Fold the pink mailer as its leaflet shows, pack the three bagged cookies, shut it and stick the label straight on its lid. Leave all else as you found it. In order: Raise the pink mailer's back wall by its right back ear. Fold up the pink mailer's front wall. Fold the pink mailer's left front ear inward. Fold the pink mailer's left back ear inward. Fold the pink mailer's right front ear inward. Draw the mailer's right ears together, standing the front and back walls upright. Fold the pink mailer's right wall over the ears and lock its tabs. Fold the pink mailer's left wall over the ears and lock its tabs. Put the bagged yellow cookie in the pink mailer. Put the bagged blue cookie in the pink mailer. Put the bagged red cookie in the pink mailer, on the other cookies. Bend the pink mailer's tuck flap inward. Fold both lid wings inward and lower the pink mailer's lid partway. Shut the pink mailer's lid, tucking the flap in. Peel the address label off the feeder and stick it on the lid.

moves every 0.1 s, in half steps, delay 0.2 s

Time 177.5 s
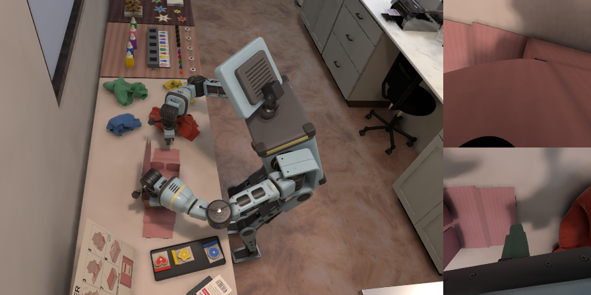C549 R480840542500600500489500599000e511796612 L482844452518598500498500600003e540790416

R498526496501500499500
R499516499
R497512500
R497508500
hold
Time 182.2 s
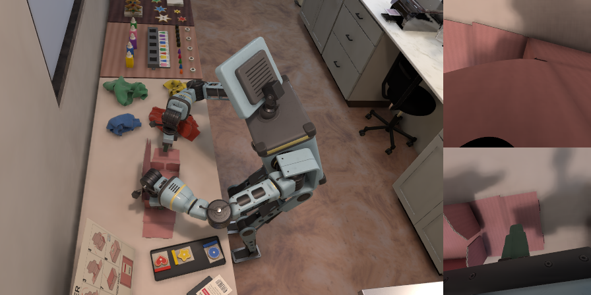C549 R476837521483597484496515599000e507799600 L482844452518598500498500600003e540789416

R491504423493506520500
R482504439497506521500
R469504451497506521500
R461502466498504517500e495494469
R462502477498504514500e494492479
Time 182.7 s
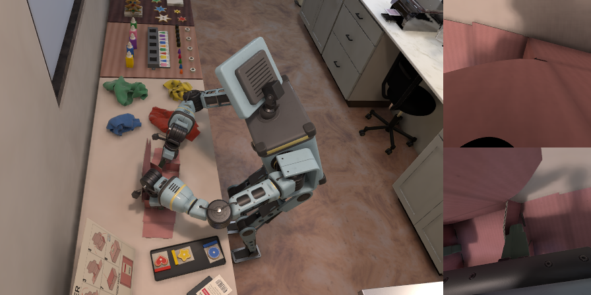C549 R471837497460588476498526597000e506803585 L482844452518598500498500600003e540789416

R472502489
R489504498
R512502508501498496500
R532502521502496489500
R541502541502494480500
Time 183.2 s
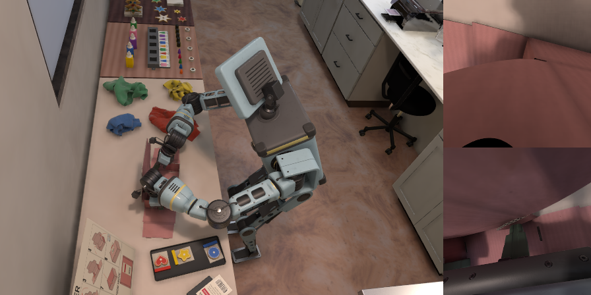C549 R466837494454586476498526596000e505802583 L481844452518598501498500600003e540790416

R535500563504492471500
R521498591512492471500
R513496613522490472500e503472569
R510496621527488473500e504466571
R509496623527488473500
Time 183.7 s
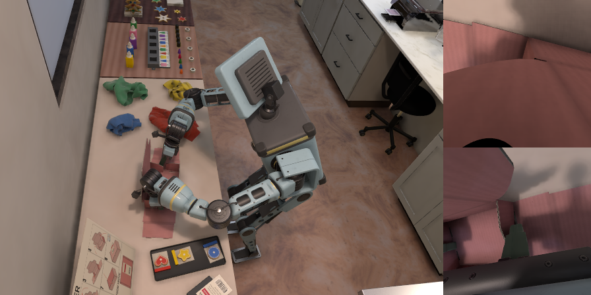C549 R476837514477595481497518598000e507800598 L481844452518598501498500600003e540790416

R507510619525488472500
R504524605524490473500
R501538562516494482500
R499544523
R499538501
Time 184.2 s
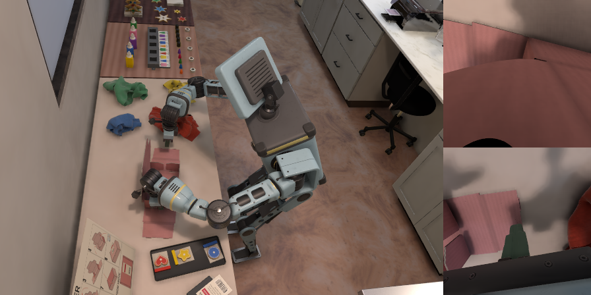C549 R479839541499600499490501599000e511796611 L481844452518598501498500600003e540790416

R499526499
R497518497
R496514499
hold
hold
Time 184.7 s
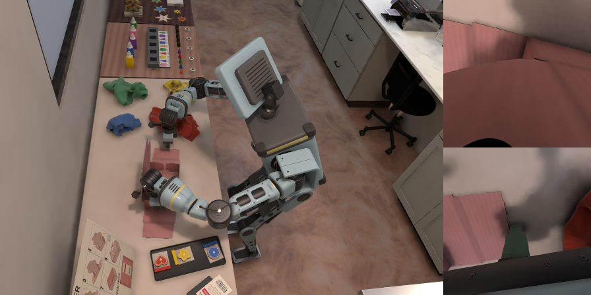C549 R479847542500600500489500599000e512799611 L481844452518598501498500600003e540790416

R496504489
R496502480
R496502480500498500500
R496502483499498504500
R496500486496498520500
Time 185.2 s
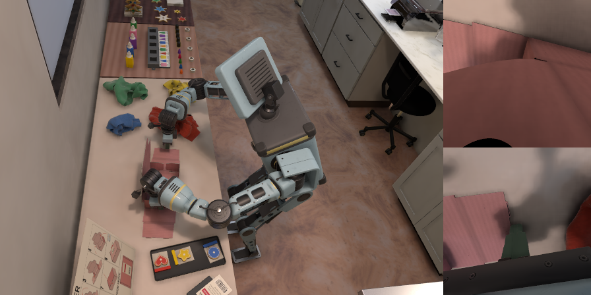C549 R479846541500600501490499599000e511799609 L481844452518598500498500600003e540790416

R496498486491498537500
R496496486486500546500e519500538
R498492485482502548500
R499486483474508541500
R502478483467514532500
